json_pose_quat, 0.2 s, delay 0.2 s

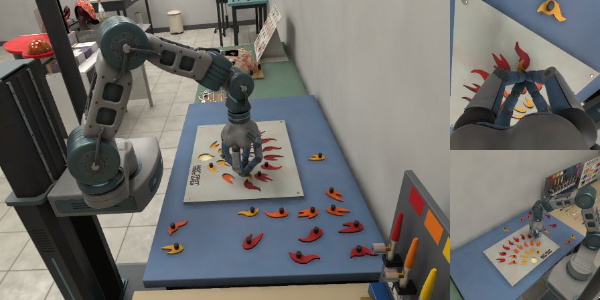R 442 -13 59, 0 -1 -100, -95 30 0, 6, tips 0 -11 157, 13 0 157, 0 14 157, -12 0 157. Base. Camera 459 -831 642, -7 84 -53, 100 2 -9
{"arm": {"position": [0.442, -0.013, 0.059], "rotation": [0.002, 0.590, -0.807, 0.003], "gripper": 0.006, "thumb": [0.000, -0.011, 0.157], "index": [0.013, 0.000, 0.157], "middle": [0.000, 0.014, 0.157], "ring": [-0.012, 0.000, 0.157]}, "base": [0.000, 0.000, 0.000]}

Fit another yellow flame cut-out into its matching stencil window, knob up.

{"arm": {"position": [0.399, 0.093, 0.059], "rotation": [0.001, 0.768, -0.641, 0.001], "gripper": 0.000, "thumb": [0.000, -0.001, 0.152], "index": [-0.004, 0.000, 0.148], "middle": [0.000, -0.002, 0.148], "ring": [0.003, 0.000, 0.149]}}
